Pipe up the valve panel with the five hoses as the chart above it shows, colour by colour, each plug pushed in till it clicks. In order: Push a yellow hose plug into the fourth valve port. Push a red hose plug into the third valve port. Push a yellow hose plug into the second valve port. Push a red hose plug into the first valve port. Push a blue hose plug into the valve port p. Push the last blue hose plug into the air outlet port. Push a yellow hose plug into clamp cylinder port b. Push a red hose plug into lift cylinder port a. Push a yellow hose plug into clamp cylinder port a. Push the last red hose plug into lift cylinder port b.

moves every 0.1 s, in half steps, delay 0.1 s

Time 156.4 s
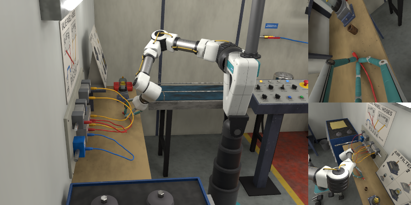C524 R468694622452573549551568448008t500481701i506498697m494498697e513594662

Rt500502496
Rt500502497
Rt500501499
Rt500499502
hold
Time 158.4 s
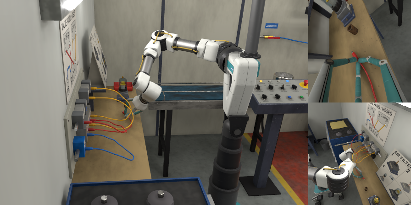C524 R468693622452573549551568448008t500482699i506498697m494497697e513594662

R533434471500490500500
R556432451500486500500t500501501
R575438431500482500500t500502499e489466470
R585442417501480502500t500503498
R593448414503480500500t500503496
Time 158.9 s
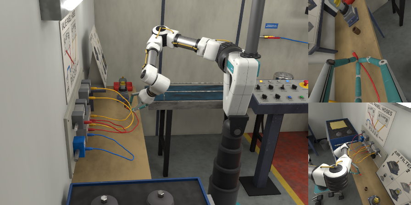C524 R477681614448573544555568452008t500482700i506498697m494497697e513587661

R591450408502480499500e472468423
R585450405500478500500t500500498e474450406
R575450398500474500500t500498501e478446398
R561452390500468500500t500497502e488432387
R548452386502464499500t500498502e495430394
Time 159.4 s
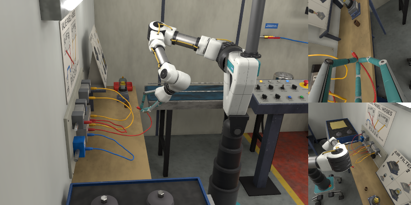C524 R493671593441573535562569462007t500483698i506498697m494497697e507579644

R537452382502460499500t500499502e501438405
R530454380502460499500t500501501e502456422
R523456377500458500500e505464432
R520456377499458498500t500502499e508468443
R513454378499458498500t500502499e512468450
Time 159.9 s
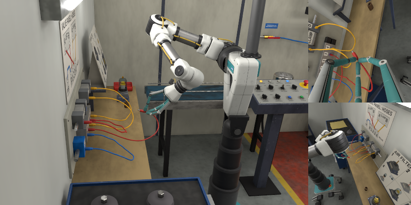C524 R499662568434573518570569482008t500482700i506498697m494497697e506568623

R498450382500458500500t500502499
R470448391498462501500
R441448409498466501500e504488525
R411450435498470501500t500500501e501504556
R391452456498474501500t500499501e501506573
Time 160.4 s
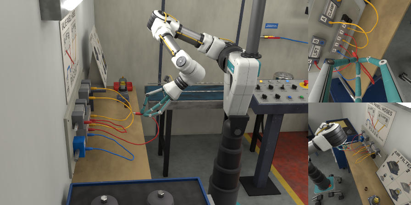C524 R494652544431573500573569501007t500483699i506498697m495497697e508562616

R378454471500476503500t500498501e504504576
R376456475500476503500e505506570
R379460479500476503500e504508560
R387466480500478503500t500501499e502512552
R398476484500480503500t500502498e500518538
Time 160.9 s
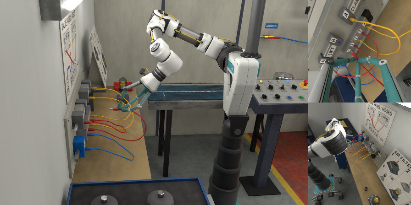C524 R469643538432572488571569514008t500481700i506498697m495497697e509563629

R410486487498484501500t500503497e497524528
R424496488498488501500t500503498e495524519
R441502490t500501500e495520509
R467504493t500499502
Rt500498503
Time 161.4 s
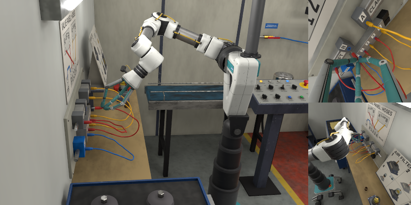C524 R452641535433572482569569520006t500484698i506498697m495497697e509566634

Rt500496504
hold
hold
Rt500502498
Rt500504495
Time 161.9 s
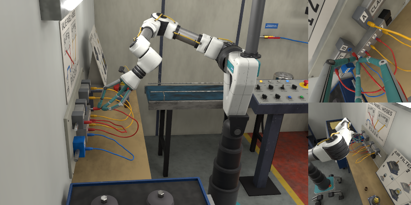C524 R451642535433572481569570520009t500480702i506498697m495497697e508567634

Rt500505494
Rt500506494
Rt500503498
Rt500498503
R499498496500500503500t500496504
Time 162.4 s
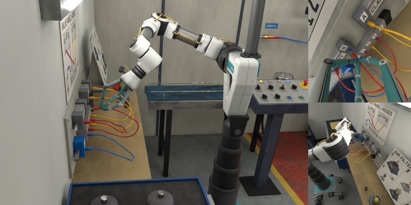C524 R451642535433572481569570520005t500486695i506498697m495497697e508567634

R491498492t500497503
R487498490500500503500t500498502
R483498491t500498502
R484496492t500499502
R483496495
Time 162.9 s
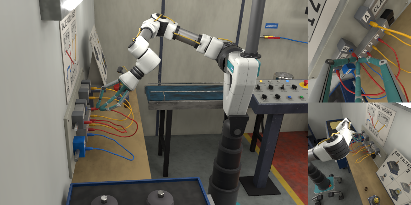C524 R448642534432571481568571520008t500481700i506498697m495497697e508567633

R483494495t500502500
R482494496t500504498
R482494496t500504496
R479496496t500504495
R479496496t500501497
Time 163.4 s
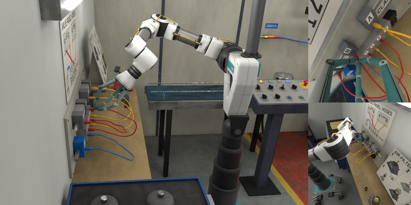C524 R445641533432571481568570520005t500485698i505500697m494499697e508568633

Rt500498501m516496493
Rt500497503
Rt500497503
hold
Ri485492493
hold
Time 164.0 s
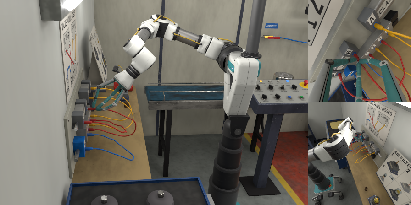C524 R444641533432571481568570520007t500482699i505502697m494501697e507569632

R489500499
R484500500
R480498500
R477496500
R474496500500502503500
R473496498i485490493
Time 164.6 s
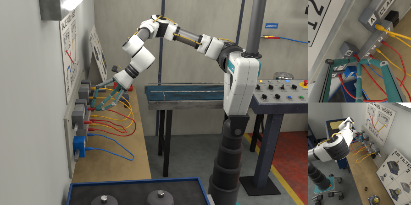C524 R443641534432571481568570520008t500482699i504504697m494502697e507569632

R470496498
R469496496
R469496496
R469496496i485488493
R466496496
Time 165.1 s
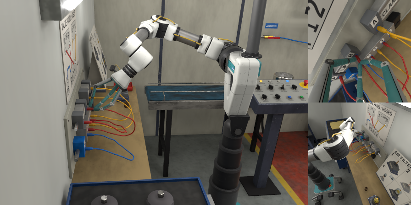C524 R441640534432571481568570520011t500482699i504508697m493506697e507570632

R465498497
R469500496m518488492
R499502496500500500500
R499504496m519487492
hold
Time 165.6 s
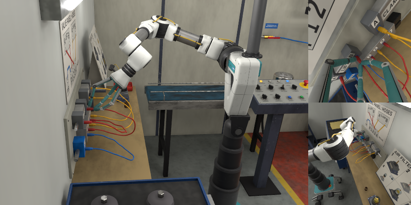C524 R441640533433572481569569520012t500482699i503509697m493507697e507570632

hold
hold
hold
R496500498
R503502498
R504502499
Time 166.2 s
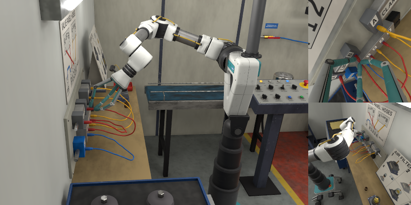C524 R441641533433572481569569520009t500482699i504506697m494504697e507570632

Ri484489493
hold
hold
Ri502501501m500503501
Ri506503502m497505502
Ri506503502m496505502
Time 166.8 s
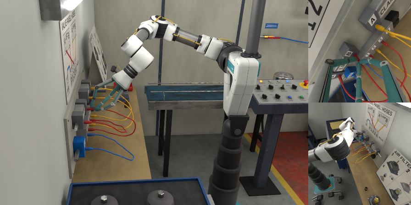C524 R442641534433572481569570520007t500482699i504504697m493501697e507570632

Ri504501502m497503502
hold
hold
hold
hold
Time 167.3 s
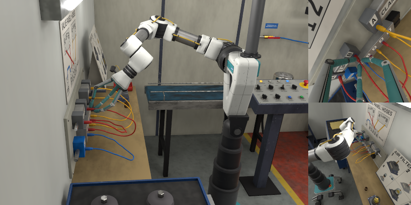C524 R441641534433572481569570520017t500482699i511507700m489506700e507570632

hold
hold
R514480499t500497500i507503500m493504500
R531462501t500492500i512506500m488507500
R552444505502500499500t500487500i515509500m485509500
R569438507t500484500i515509500m485509500e519456518
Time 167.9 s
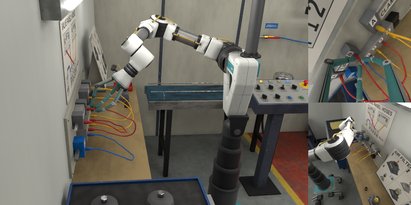C524 R443639534433571481569570520028t500478700i517510700m483510700e508568633

R587436507502500496500t500483500i515509500m485509500e523450520
R599440509502500493500t500483500i515509500m485509500e525450519
R607444510t500486500i513507500m487507500
R606448511502500493500t500492500
R600452510502500493500
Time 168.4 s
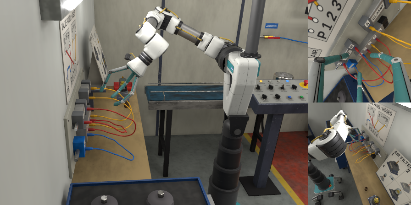C524 R460627536435573481570568520083t500451700i541524700m459524700e512558637

R590458511
R577462508503502495500
R566470506
R545478502502500496500
hold
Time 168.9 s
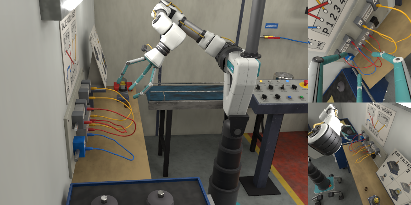C524 R478618538437576483573565521090t500449700i544525700m455526700e516551638

hold
hold
hold
hold
hold
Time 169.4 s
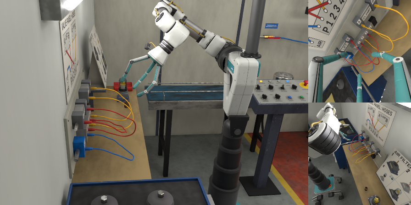C524 R481617538438576483573564521090t500449700i544525700m455526700e517551638

hold
hold
hold
hold
hold
